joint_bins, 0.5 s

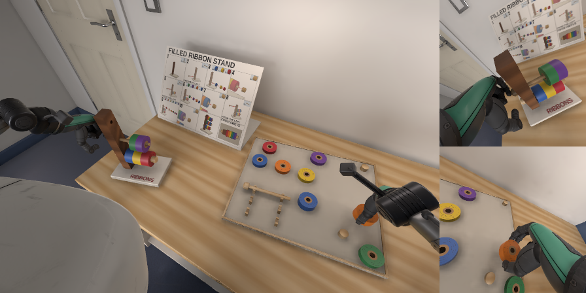R joints 75 93 -66 117 56 -69 74, 497 -451 66, 1 6 -100, 76 -65 -4, 44, tips 15 17 124, 24 75 125, 6 76 125, -10 40 60, -21 40 54. L joints 99 81 -78 110 82 -59 32, 559 318 138, 0 -18 -98, -100 5 0, 19, tips 17 -23 106, 17 -71 107, 7 -44 74, -10 -40 66, -21 -39 59. Torso joints 148. Base. Camera 178 -152 601, 67 17 -72, 20 -98 -4

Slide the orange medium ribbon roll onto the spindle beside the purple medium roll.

156 91 112 127 154 118 163 78 128 128 128 128 128 128 128 128 128 128 129 127 127 129 126 128 128 128 128 128 128 128 51 128 128 128 128 129 129 128 128 128 128 128 128 128 128 128 129 128 128 128
